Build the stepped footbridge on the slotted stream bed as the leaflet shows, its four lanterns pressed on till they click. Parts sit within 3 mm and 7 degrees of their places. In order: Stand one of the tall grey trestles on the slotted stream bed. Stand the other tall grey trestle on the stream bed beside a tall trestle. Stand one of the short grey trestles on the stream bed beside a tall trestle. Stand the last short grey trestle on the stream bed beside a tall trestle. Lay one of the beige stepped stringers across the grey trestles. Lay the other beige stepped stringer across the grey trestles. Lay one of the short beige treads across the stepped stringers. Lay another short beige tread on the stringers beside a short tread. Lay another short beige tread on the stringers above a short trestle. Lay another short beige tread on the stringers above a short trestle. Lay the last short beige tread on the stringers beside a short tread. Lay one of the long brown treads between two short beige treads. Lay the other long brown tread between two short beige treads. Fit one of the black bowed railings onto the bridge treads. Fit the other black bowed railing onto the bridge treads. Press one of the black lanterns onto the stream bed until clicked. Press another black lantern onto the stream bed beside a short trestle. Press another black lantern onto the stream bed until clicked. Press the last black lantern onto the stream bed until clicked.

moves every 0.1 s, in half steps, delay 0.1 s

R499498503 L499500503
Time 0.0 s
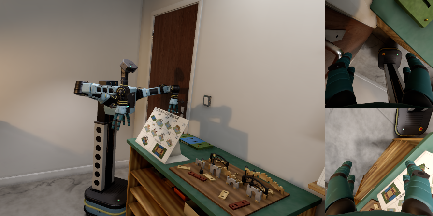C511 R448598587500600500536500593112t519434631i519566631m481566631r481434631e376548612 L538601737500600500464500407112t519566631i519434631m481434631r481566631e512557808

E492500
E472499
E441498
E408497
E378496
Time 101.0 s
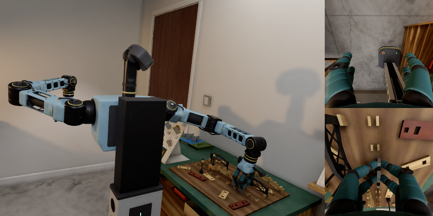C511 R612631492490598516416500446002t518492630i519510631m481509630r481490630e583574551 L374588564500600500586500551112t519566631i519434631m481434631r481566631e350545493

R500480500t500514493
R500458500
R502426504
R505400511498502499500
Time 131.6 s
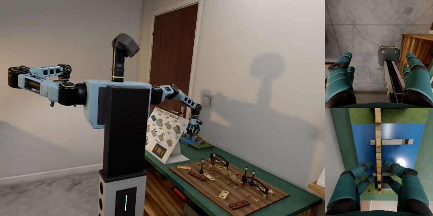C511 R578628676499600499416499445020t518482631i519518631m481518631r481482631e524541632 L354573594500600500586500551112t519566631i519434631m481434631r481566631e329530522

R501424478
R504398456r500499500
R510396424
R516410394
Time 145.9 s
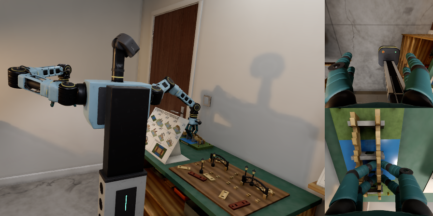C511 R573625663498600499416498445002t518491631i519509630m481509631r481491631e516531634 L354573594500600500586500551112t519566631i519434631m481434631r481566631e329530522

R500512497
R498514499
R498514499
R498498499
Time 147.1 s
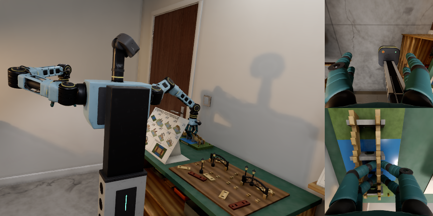C511 R573626663499600499416498445002t518491631i519509630m481509630r481491631e515531634 L354573594500600500586500551112t519566631i519434631m481434631r481566631e330530522

R498488499496500492500
hold
hold
hold
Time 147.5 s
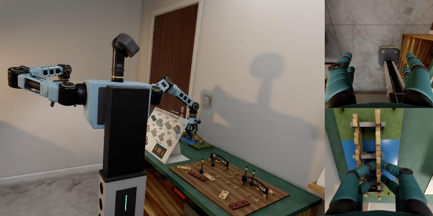C511 R573624663503600497416501445002t518491631i519509630m481509630r481491631e513530634 L354573594500600500586500551112t519566631i519434631m481434631r481566631e330530522

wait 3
Rt500514493i500478488
hold
hold
R499498494502500501500
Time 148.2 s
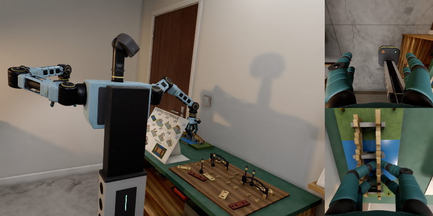C511 R573624663503600497416501445002t518491631i519509630m481509630r481491630e513530634 L354573594500600500586500551112t519566631i519434631m481434631r481566631e330530522

R499498494504500501500
R499500494
R498502496
R498504496
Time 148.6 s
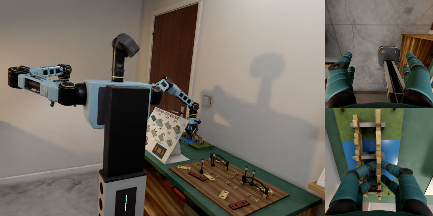C511 R573624663503600499416501445002t518491631i519509630m481509630r481491630e513530634 L354573594500600500586500551112t519566631i519434631m481434631r481566631e330530522

R500504497
R500504497
R500506497
R500508497
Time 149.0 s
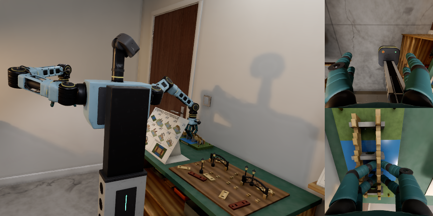C511 R573626663502600499416501445002t518491631i519509630m481509630r481491630e513530634 L354573594500600500586500551112t519566631i519434631m481434631r481566631e330530522

R500510497
R500512497
R500512497
R500512497
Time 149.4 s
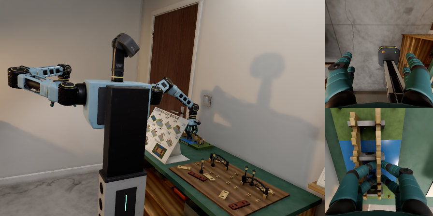C511 R573626663503600498417502445002t518491630i519509630m481509630r481491631e513531634 L353574594500600500586500551112t519566631i519434631m481434631r481566631e330530522

R501498498
hold
hold
hold
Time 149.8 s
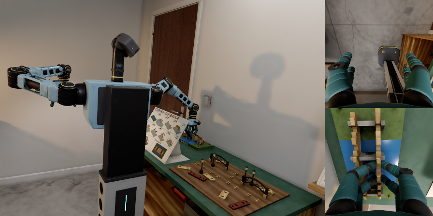C511 R573626663503600498416501445002t518491630i519509630m481509630r481491631e513531634 L354574594500600500586500551112t519566631i519434631m481434631r481566631e330530522

hold
hold
R501498496
R501490496503500502500
R501482496505500503500
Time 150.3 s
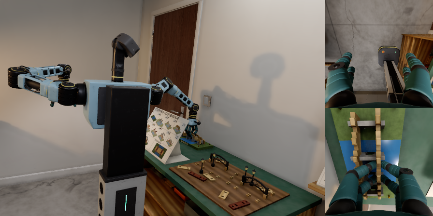C511 R573626663502600498416501445002t518491630i519509630m481509630r481491631e513531634 L354573594500600500586500551112t519566631i519434631m481434631r481566631e330530522

R501482496507500505500
R501486496506500502500
hold
R500498497
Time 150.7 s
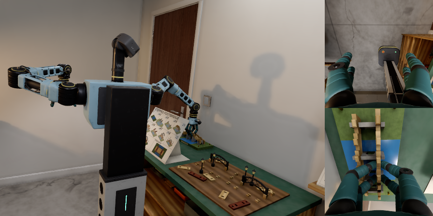C511 R573624662501600502416502445002t518491630i519509630m481509630r481491631e514528634 L354573594500600500586500551112t519566631i519434631m481434631r481566631e330530522

R498500499502500501500
hold
R500498497
hold
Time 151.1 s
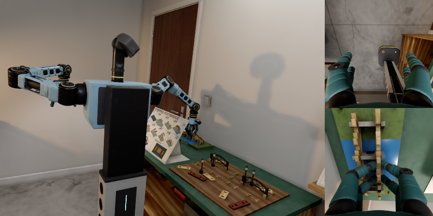C511 R573624663500600502416502445002t518491630i519509630m481509630r481491631e514528633 L354573594500600500586500551112t519566631i519434631m481434631r481566631e330530522

hold
hold
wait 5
R498498499497500498500
hold
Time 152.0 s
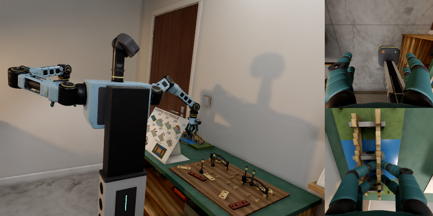C511 R573624663500600502416502445002t518491630i519509630m481509630r481491631e514528633 L354573594500600500586500551112t519566631i519434631m481434631r481566631e330530522

R498500499
R498502499
R500504497
R500504497
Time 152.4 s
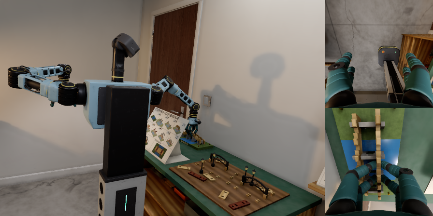C511 R573624663501600501416501445002t518491630i519509630m481509630r481491631e514529634 L354573594500600500586500551112t519566631i519434631m481434631r481566631e330530522

R500506497
R500508497
R500510497
R500510497
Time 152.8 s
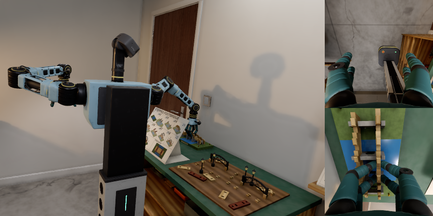C511 R573626663501600500416501445002t518491630i519509630m481509630r481491631e514530634 L354573594500600500586500551112t519566631i519434631m481434631r481566631e330530522

R500512497
R500512497
hold
R501500498
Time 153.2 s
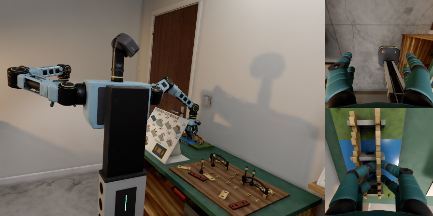C511 R573626663502600500416502445001t518491630i519509630m481509630r481491631e514531634 L353574594500600500586500551112t519566631i519434631m481434631r481566631e330530522

hold
hold
hold
hold
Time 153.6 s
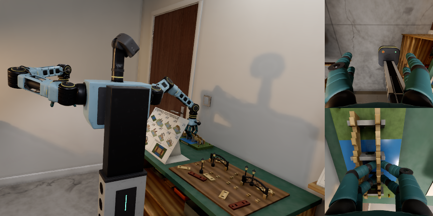C511 R573626663502600500416502445002t518491630i519509630m481509630r481491631e514531634 L353574594500600500586500551112t519566631i519434631m481434631r481566631e330530522

hold
R501490496503500502500
R501482496505500503500
R501482496507500505500
hold
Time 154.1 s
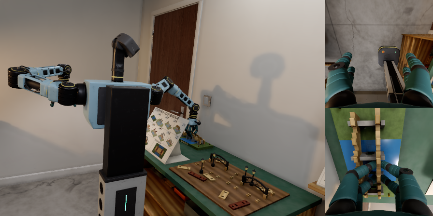C511 R573625663501600501416501445002t518491630i519509630m481509630r481491631e514529634 L354573594500600500586500551112t519566631i519434631m481434631r481566631e330530522

R500494497505500503500
hold
hold
hold
